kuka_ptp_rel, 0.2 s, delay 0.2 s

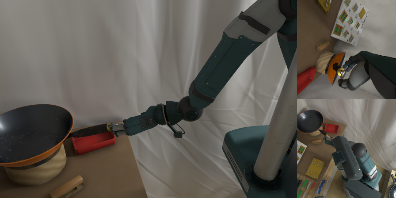R joints -81 20 135 -48 -71, 170 541 1008, 67 61 -42, -65 76 8, 35, tips 15 22 124, 24 72 125, 7 72 125. Torso joints 611. Base. Camera -425 505 1468, 85 -8 -52, -9 -100 1

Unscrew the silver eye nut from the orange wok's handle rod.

PTP_REL {A1 1.65, A2 -0.03, A3 -0.12, A4 -0.45, A5 23.47}
GRIP(35.1)
